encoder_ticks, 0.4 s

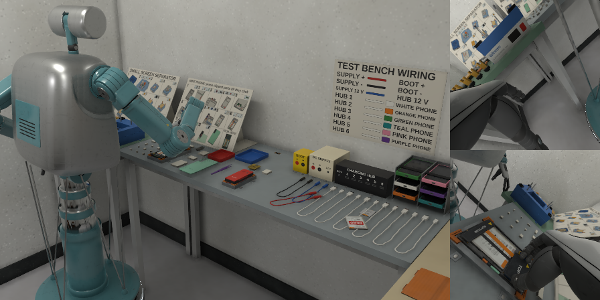R joints 37 28 -31 97 69 -86 -54, 450 -135 836, 1 -1 -100, 0 100 -1, 35, tips 15 20 124, 21 68 125, 4 72 125. L joints -66 -9 23 129 60 -29 -56, 80 305 720, 0 0 -100, -100 -1 0, 96, tips 15 12 123, 21 -106 124, 4 -106 125. Torso joints 296. Base. Camera -846 -1575 1543, 70 62 -36, 66 -75 -1
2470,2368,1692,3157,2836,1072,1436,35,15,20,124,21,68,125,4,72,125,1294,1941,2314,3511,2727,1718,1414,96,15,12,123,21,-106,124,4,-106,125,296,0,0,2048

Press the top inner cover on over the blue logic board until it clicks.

2463,2366,1689,3139,2831,1084,1419,20,16,32,122,21,62,124,4,69,124,1295,1939,2315,3513,2721,1714,1418,96,15,12,123,21,-106,124,4,-106,125,295,0,0,2048
